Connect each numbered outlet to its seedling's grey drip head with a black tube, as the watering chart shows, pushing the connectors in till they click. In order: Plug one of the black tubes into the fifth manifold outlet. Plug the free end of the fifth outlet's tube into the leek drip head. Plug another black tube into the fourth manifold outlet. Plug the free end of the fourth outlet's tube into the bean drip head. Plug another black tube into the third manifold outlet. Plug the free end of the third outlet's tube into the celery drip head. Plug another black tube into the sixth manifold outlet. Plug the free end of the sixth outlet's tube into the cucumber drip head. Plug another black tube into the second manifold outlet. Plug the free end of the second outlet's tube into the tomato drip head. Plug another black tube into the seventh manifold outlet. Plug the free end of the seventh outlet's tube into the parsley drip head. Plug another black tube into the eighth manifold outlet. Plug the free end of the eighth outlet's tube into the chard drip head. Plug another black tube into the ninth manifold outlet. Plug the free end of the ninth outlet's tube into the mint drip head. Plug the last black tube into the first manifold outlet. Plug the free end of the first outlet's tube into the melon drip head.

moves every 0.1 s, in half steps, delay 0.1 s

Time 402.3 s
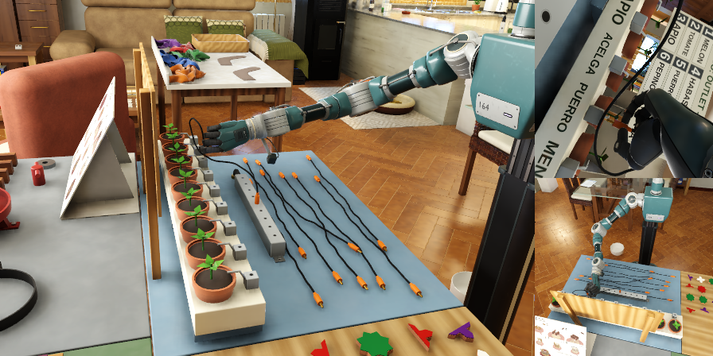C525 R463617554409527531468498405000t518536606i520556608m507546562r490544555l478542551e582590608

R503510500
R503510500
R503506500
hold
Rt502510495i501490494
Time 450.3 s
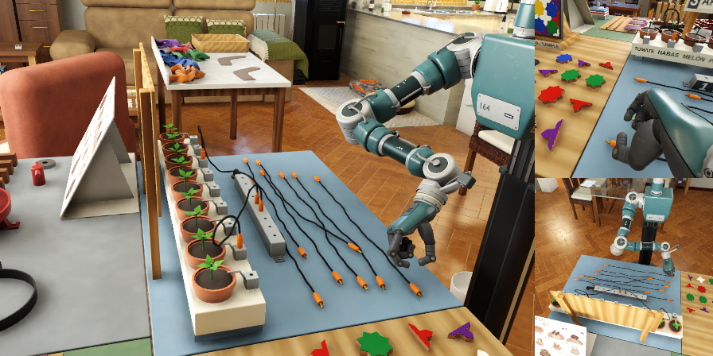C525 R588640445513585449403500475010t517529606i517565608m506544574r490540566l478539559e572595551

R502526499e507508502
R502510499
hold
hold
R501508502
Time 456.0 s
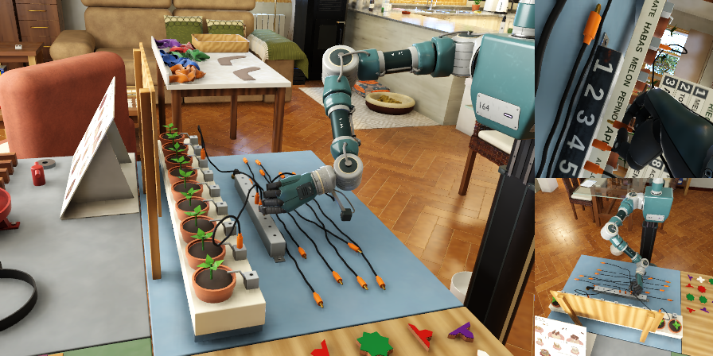C525 R507632499420541544452500413000t519535606i518556608m506545563r490543556l478542550e557560565

hold
hold
hold
R502498499
hold
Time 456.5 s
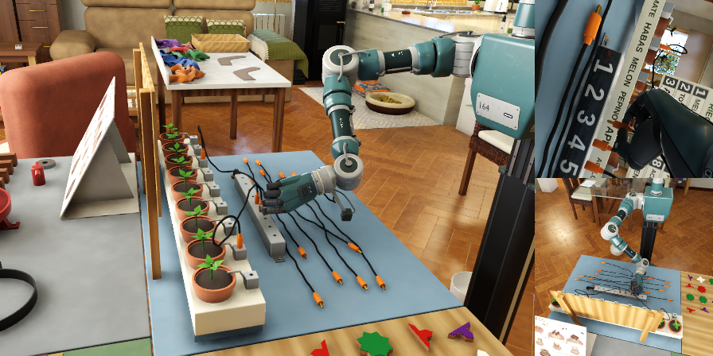C525 R507632499420541544452499413000t519535606i518556608m506545563r490543556l478542550e557560565

hold
hold
hold
hold
hold
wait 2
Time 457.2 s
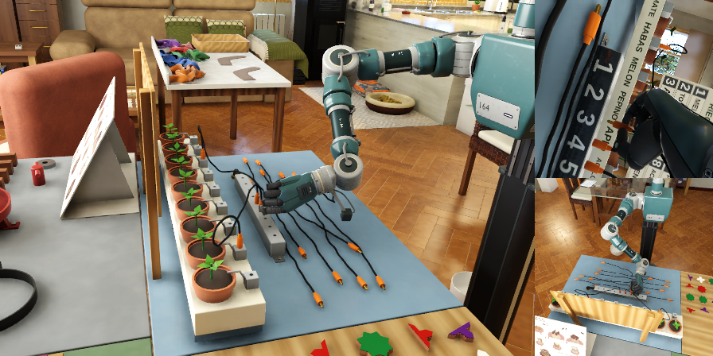C525 R507632499420541544452499413000t519535606i518556608m506545563r490543556l478542550e557560565

hold
hold
hold
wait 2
R503502500502500496500
R503504500501500492500
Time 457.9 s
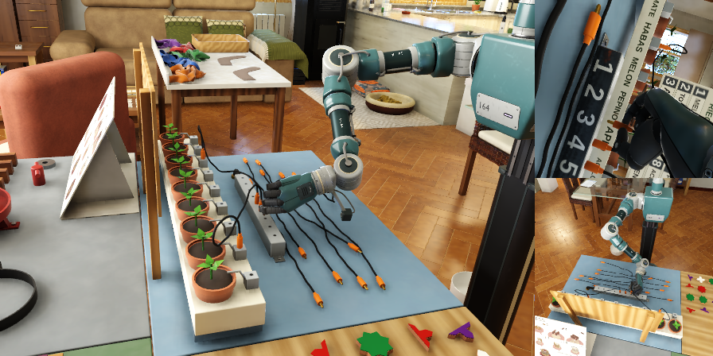C525 R507632499420541544452500413000t519535606i518556608m506545563r490543556l478542550e557560565

R503506500501500492500
R503508500501500492500
R502508499
R502508499
R504508499t500508496i502491494
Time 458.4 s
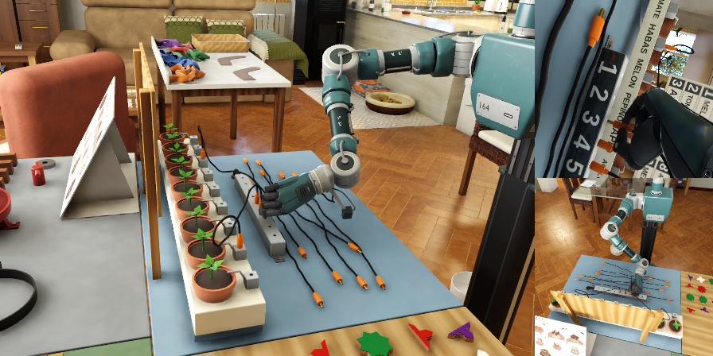C525 R507635499423546544452504413000t519535606i518556608m506545563r490543556l478542550e557560566

R503506500
R502504499t500509496i502490494
Rt501511495i503489493
Rt501513493i503487491
Rt502515492i503485490
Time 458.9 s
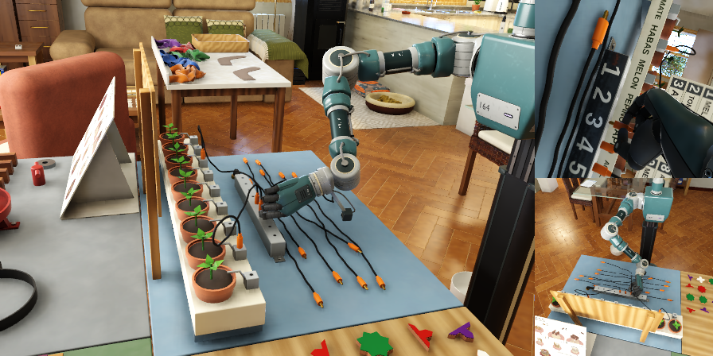C525 R507635499423546544452503413000t518535606i520556608m506545563r490543556l478542550e557561566

Rt502516490i503483488
R503500500500500500500t503518489i504482487
hold
hold
R501504502
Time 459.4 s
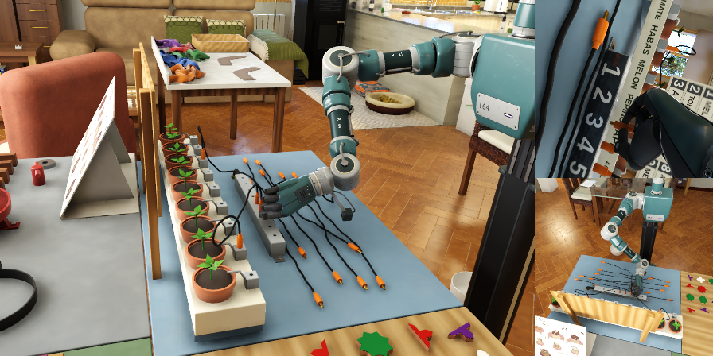C525 R507636499423546544452503413000t518536606i519556608m506545563r490543556l478542550e557561566

R503508503
R504514505
R504516505500498500500
R507516505502490499500
R508518506502482499500
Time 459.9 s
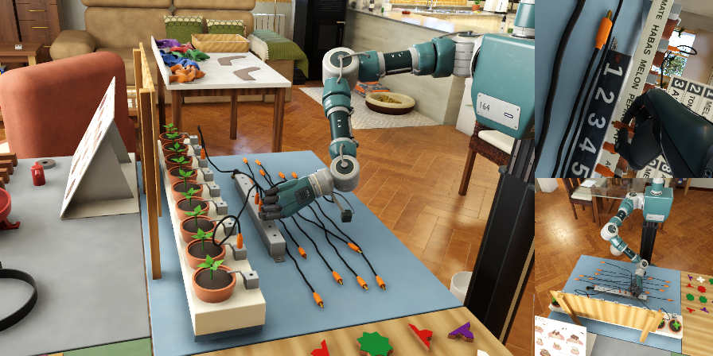C525 R507637499422546543453503412000t517536605i519556608m506545563r490543556l478542550e557562567

R506518508502478499500e505512537
R506518508502476499500e506514542
R506520508502478499500
R505518506502480499500
hold
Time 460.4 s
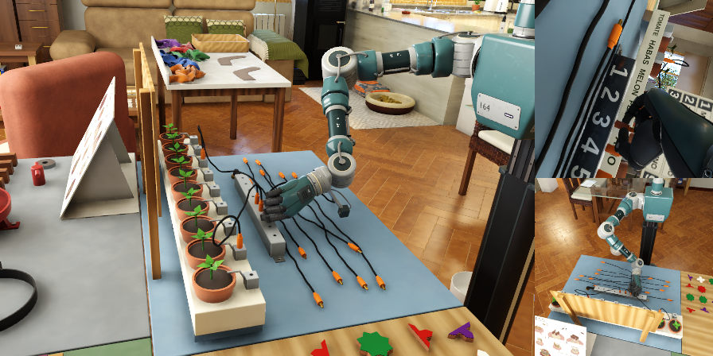C525 R507638499415546527471502404000t517536605i518557608m506545563r490543556l478542550e558562575

hold
Rt503516491
Rt503514493i504483489
R503506503t501506497i501492496
R503500500500500500500t500499500i500500501
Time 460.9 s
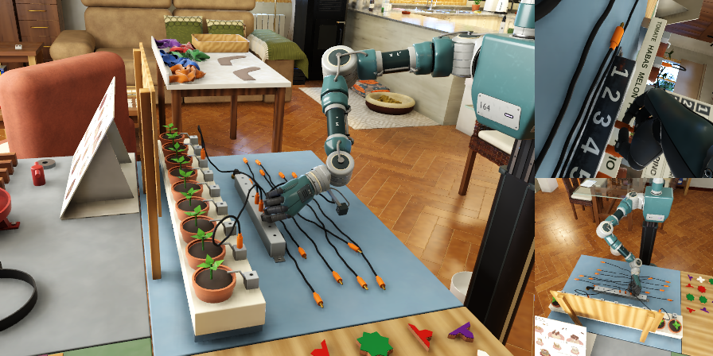C525 R507638499415546525474502404000t517536605i518557608m506545563r490543556l478542550e558562576

R502496499i500501500
Rt500498500i500502500
R517486496t500497501i500502499
R538472489t500495501i500505500m500500501
R545446486499506498500t500495501i499506499m500499505r500499502l500499501e496474498
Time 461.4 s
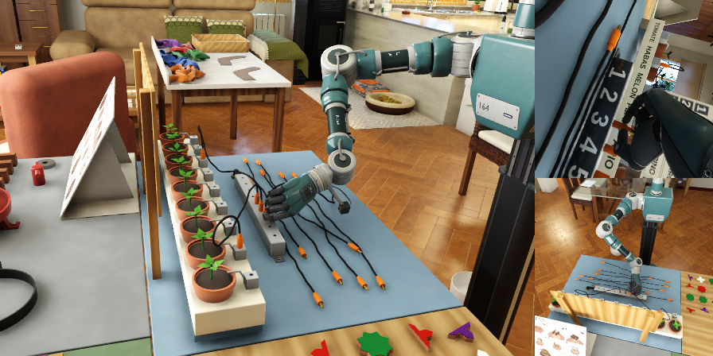C525 R511635498415546524474502404005t517532606i518561608m506545563r490543556l478542550e558561577

R541420487496514495500t500497500m500498507r500498506l501498505e494458492
R532400489493520495500t500499500i499502499m500499507r500498504l501497505e494448492
R527394496493524495500m500500506r500498506l501498506e496448498
R530402517492528494500i500499500r500499505e499452508
R536416540491530492500m500500503r500499505l500500503
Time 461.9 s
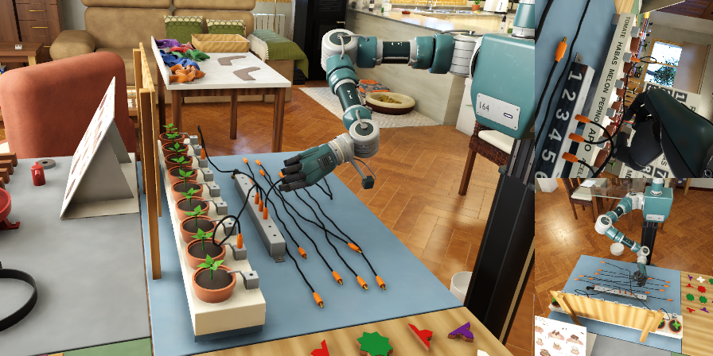C525 R519611498423552536457498410010t517529606i518565607m506543573r490540563l479539557e557548577

R539444566491530492500r500500502
R539470585494528492500r500500501l500500501
R538492596494526492500
R537502599493524495500e523502569
R537508599493524495500e527502574
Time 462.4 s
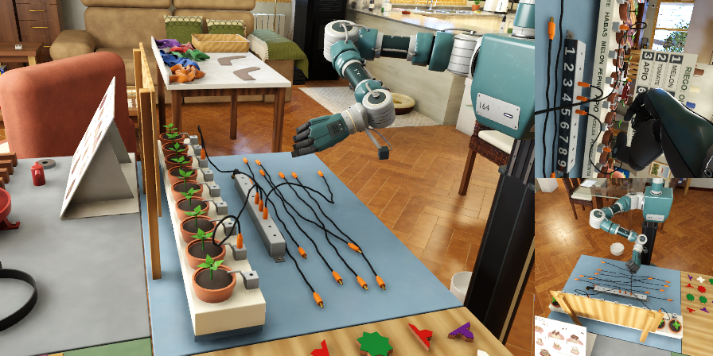C525 R529604522437560549436496423009t517529606i518565607m506543574r490540566l479539559e561546593

R536510597495524494500e531504573
R536514597494524492500e538510578
R536520597495524494500e542512577
R535530596493524495500e547514573
R534538591493524495500
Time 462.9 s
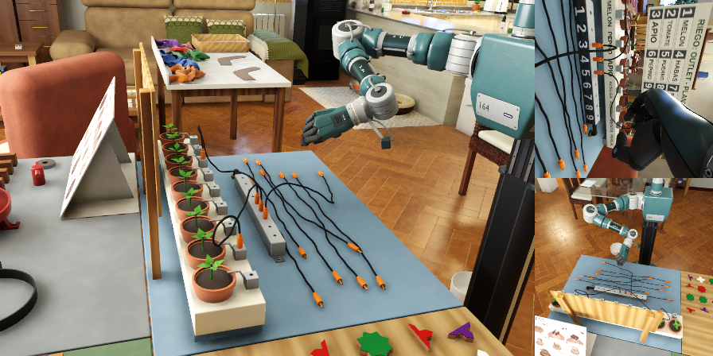C525 R539609548452567557421495439009t517529606i518565607m506543574r490540566l479539559e571548613

R533544587494524492500
R533550584494524492500
R532554585495522494500
R532556585493522495500
R532558583493522495500
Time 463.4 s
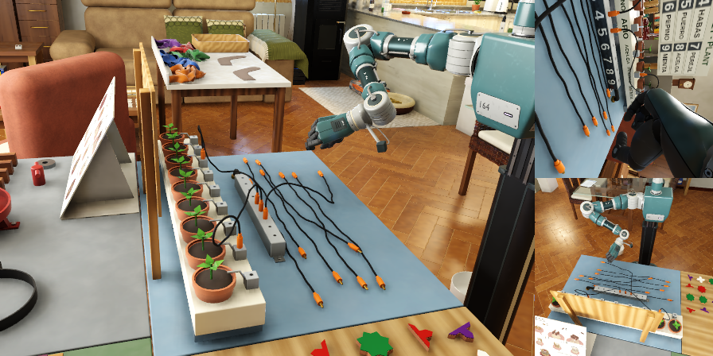C525 R547623572469573561410497457009t517529606i518565607m506543574r490540566l479539559e586553629

R529560580493522495500
R526564569495522494500
R521568557495520494500
R514562533495514497500
R507550512496510498500
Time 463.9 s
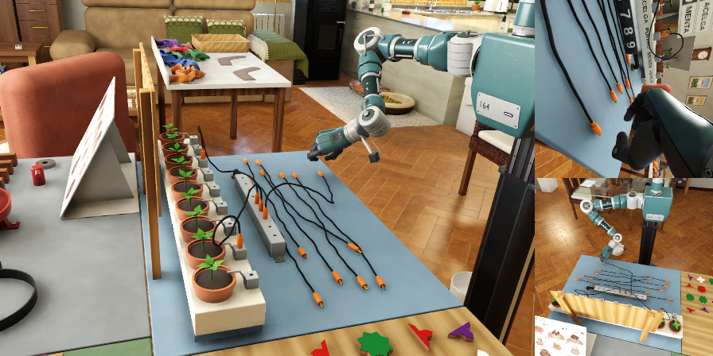C525 R554641589484577561403500474009t517529606i518565607m506543574r490540566l479539559e594556634

R502530499
R500512497
hold
hold
hold
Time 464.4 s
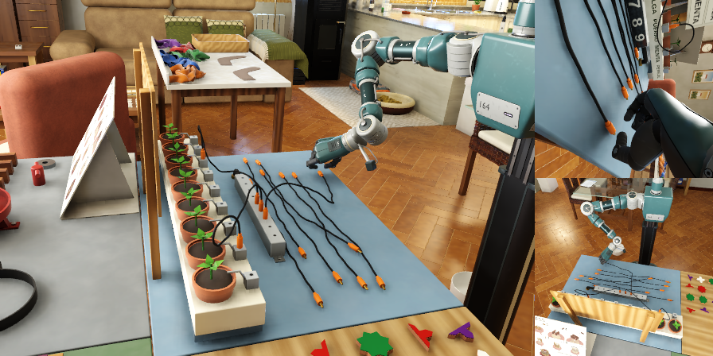C525 R554645589485578561403500476009t517529606i518565607m506543574r490540566l479539559e592558633

hold
R502508499
R503520500
R503526500
R503524500
R503520500
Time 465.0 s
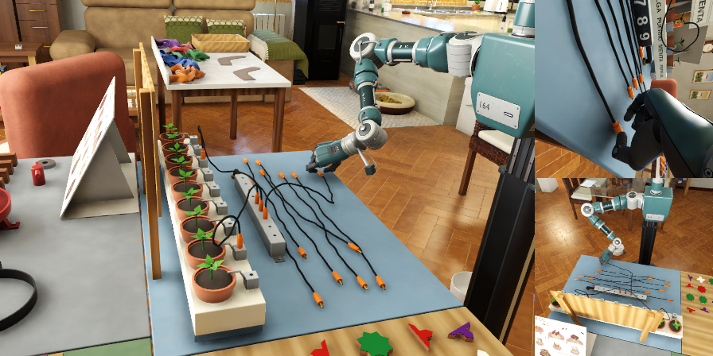C525 R554650589486578561403500477009t517529606i518565607m506543574r490540566l479539559e590560631

R502516499
hold
R503504497
Rt501500501
Ri500501501
Rt501502501i500498501
Rt501504501i501496501
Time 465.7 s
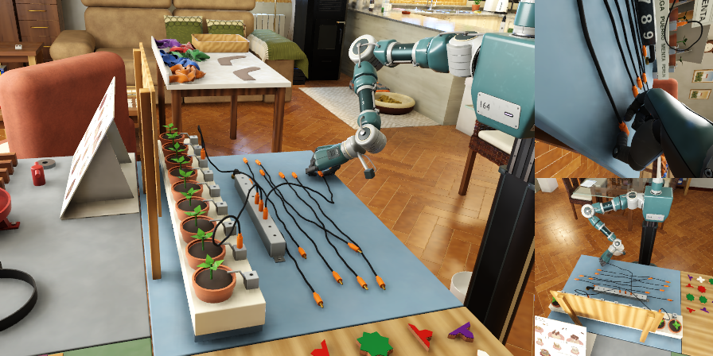C525 R554651589485578561403500477009t517530606i518564607m506543574r490540566l479539559e589561631

hold
Rt501504500i501495500
Ri500495500
Ri500495500
Rt500502500i500495500
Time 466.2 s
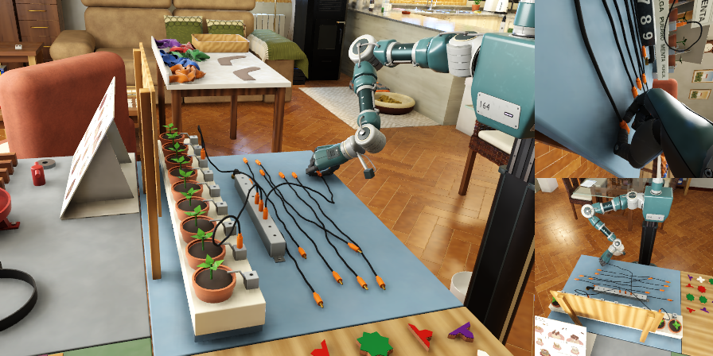C525 R553651589485578561403500477002t517535606i518560608m506543574r490540566l479539559e589561631

hold
Rt501501499i501497499
Rt502508495i502491495m500500498r500500498l500501499
Rt502515490i503485490m500500497r500500497l501500497
Rt502517490i503483490m500500497l501501497
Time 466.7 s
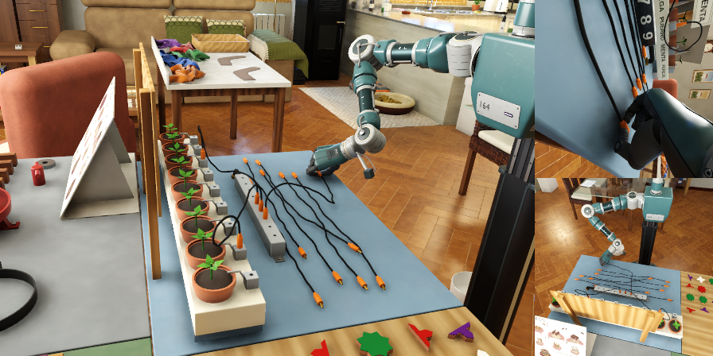C525 R553651589485578561403500477000t518536605i519559607m506543572r490540564l479539558e589561631

R506500498t502517490i503482490m500500497r500500497
R502476496496500498500t502517490m500500497r500500497l501501498
R494444492492502499500t503518489i503482489m500500497l500500498
R478420477483504501500t502517490i503483489m500500497r500500497l500500498
R465412464478506502500t502512493i502487492m500500497l500500498
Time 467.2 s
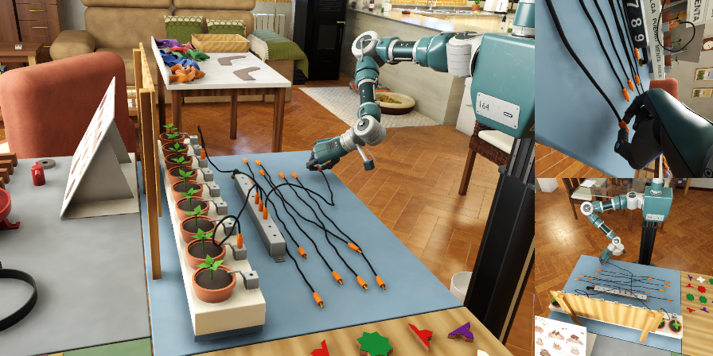C525 R551642587486582555402498478000t517536606i519558608m506543568r490540560l479540554e594556635

R457410458474506500500t501508495i501492495m500500497r500501497l500501498
R455410454474506500500i500492495m500500497l500501498
R457410455474506500500t502507496r500501498l500501498
R457410455473506502500m500501498r500501499
R457410455473506502500
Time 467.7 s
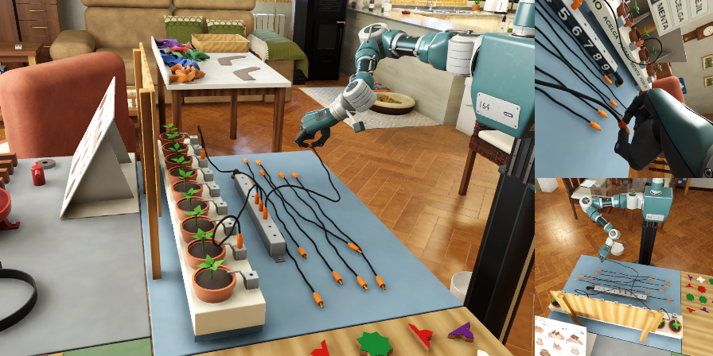C525 R539618574489593535401494485000t518535606i519557608m506544564r490541557l478541551e596550637

R456412456473506502500
R456412456472506500500m500501500r499501499l500501500
R457412455472506500500
R457412455474506500500
R456412456474506500500e478476482
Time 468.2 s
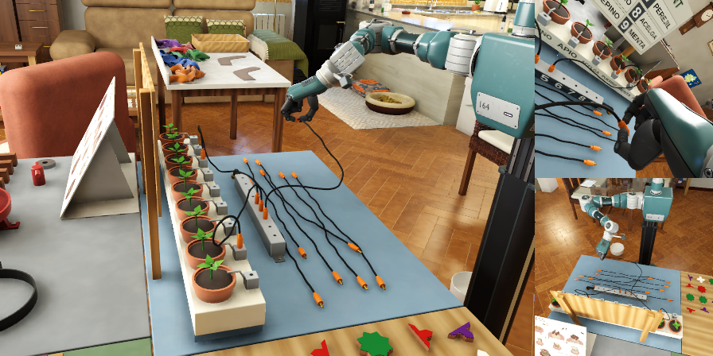C525 R527595562490599512401491492001t518535606i519557608m506545563r490542556l478542551e592546634

R452418451473506502500e473476480
R448424447470508501500e468480474
R443436441470508501500e461484465
R437446436470506501500e458488462
R433462431470506501500e455492454
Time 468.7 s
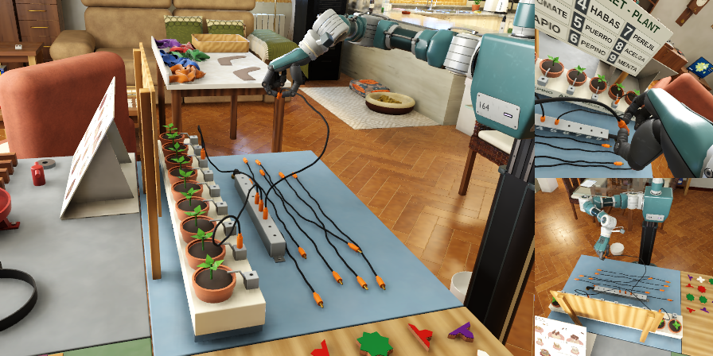C525 R512577546490599486400490501001t518535606i519558608m506545563r490542556l478542551e582541625

R431478429470506501500t501510495i501491495r500501500e455498452
R429492429471506503500t502512494i502489494e456504450
R427502428473506502500t502514493i502488492e455510446
R427510428473508502500t502515492i502486491e456514440
R429520426473508502500t502516490i500484489e459518438
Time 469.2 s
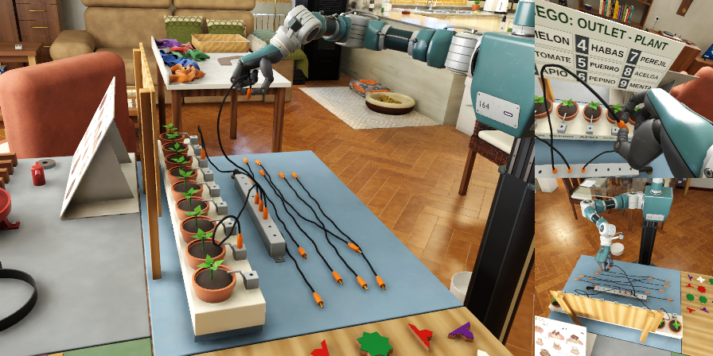C525 R492574525489592461401492509000t518536606i523557608m506545563r490543556l478542551e570541610

R433538431471508503500t503518489i499482487
R439554439468508503500
R455578454468508503500
R469596469468508503500i503482487
R484608484471508503500e502570490
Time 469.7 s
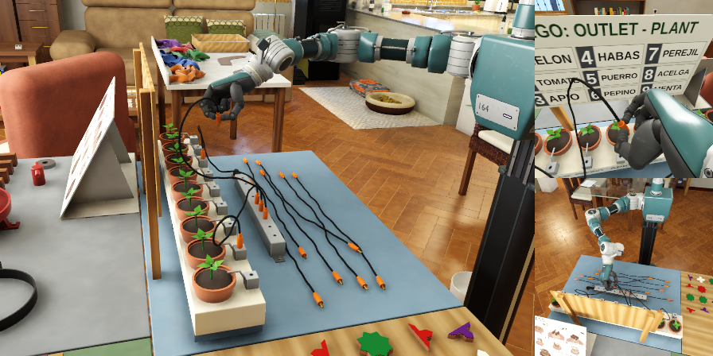C525 R477590510486577438402496518001t518536606i519558608m506545563r490543556l478542551e564553599

R496612495473506502500e507568496
R504610499476506502500e512570498
R506602501478506502500
R504580499483504501500t503517489i503484489
R504556499487502500500t502513492i502488492m500500499r500501499l500500499
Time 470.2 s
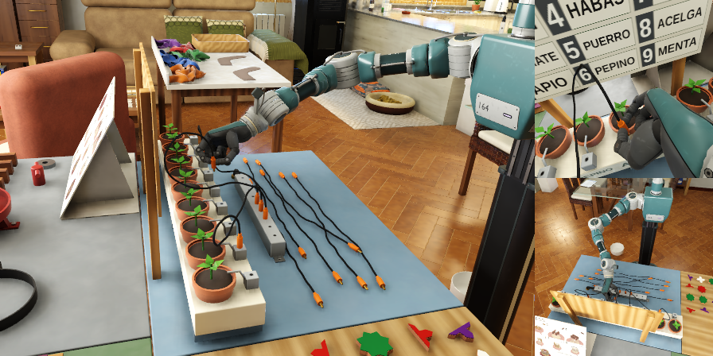C525 R476616509482563424403500523001t518535607i519558608m506545563r490543556l478542551e566571598

R504528499t501508495i501492495
Rr500500499
hold
Rl501500501
hold
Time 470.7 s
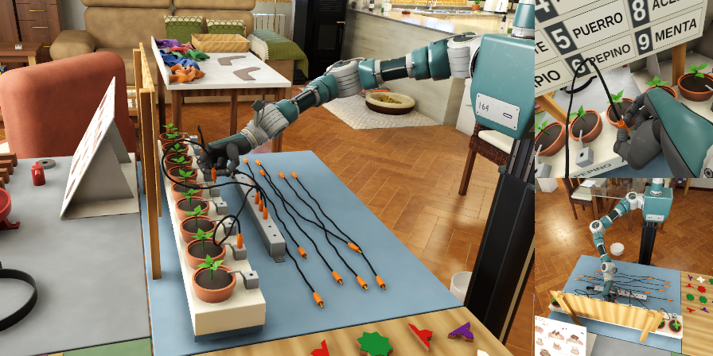C525 R476620509482561423403501524001t519535606i518557608m506545562r490543555l478542551e567574597

hold
R503500500498500504500
R504502499495500507500
R504504499492500509500
R503504497489500512500
R503506497490500513500
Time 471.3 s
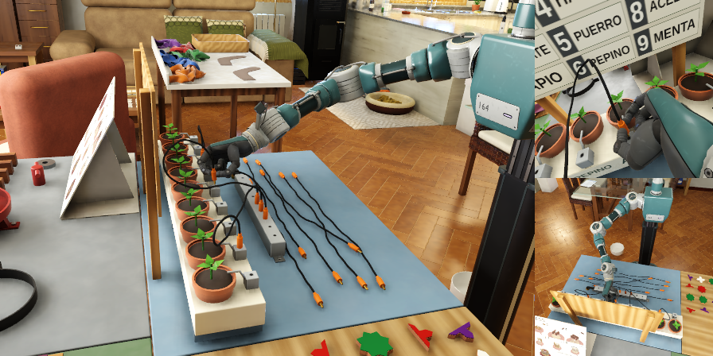C525 R476620508478555419403496524001t519535606i518557608m506545562r490543555l478542551e570580598

R504508499492500512500
R504508499
R504508499
R502506499
R502508499
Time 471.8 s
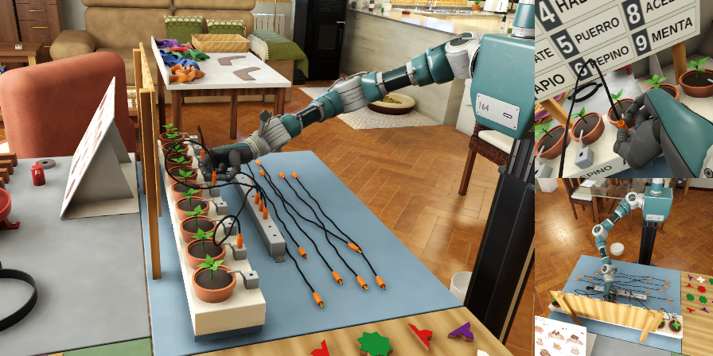C525 R476622508475551417403492524001t519535606i518557608m506545562r490543555l478542551e573586597

hold
Rt500511494i502491494m500500501
Rt499513493i502489494
Rt500515491i503487492
Rt500518489i503485490
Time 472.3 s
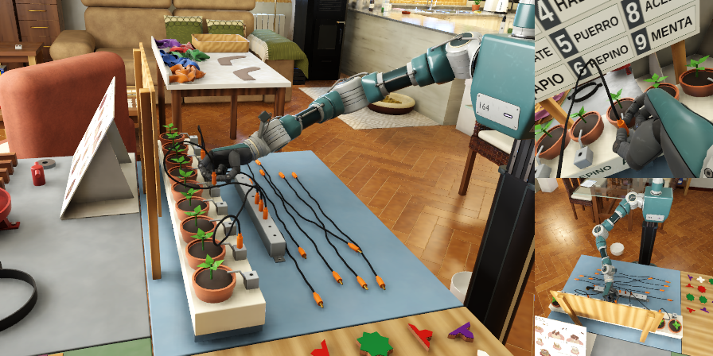C525 R476623508475550417403492524001t520535606i518557607m506545563r490543555l478542551e573586596

R504506499t500519488i504483489
R506510498
R506514498
R506518498
R507520496500504500500
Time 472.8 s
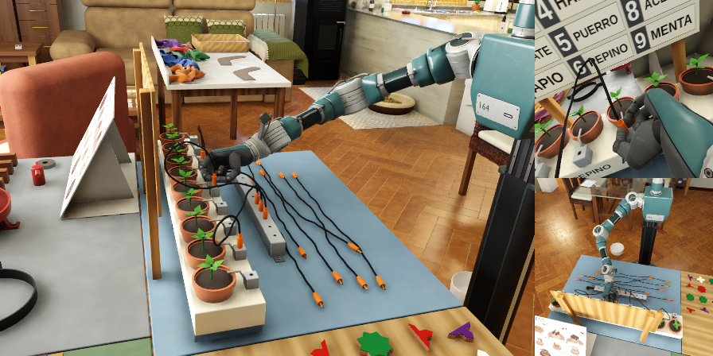C525 R476624508475550417403492524001t520535606i519557607m506545563r490543555l478542551e573588596

R507522496502510499500
R509524498502514499500
R509522495502518499500e520540483
R510524497502522499500e522540479
R510524497502522499500e521540475
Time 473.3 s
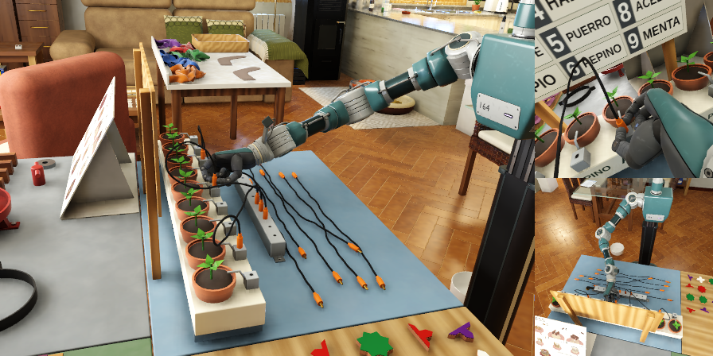C525 R476626508464550421407491537001t521536606i518558607m506545563r490543555l478542551e577596593

R509518495500518500500
R509520495502516499500
R509520495500510497500
hold
hold
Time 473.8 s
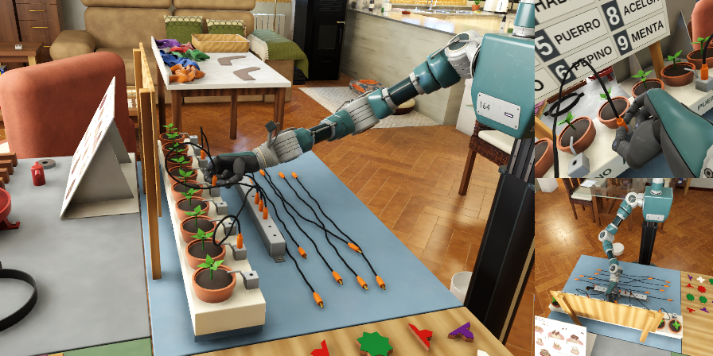C525 R476626508455549425412491547000t521536606i518558608m506545563r490543555l478542551e580600589

Rt497518489i504482488
R507518496t499517490
R506512498502500499500t498508495i502491495
R503502497t500499500i500499500
R502498499500500500500i500501500
R502496499t500498500i499502500
R510488510501500502500t500497500i499503500
R520476528t500496501i499504500
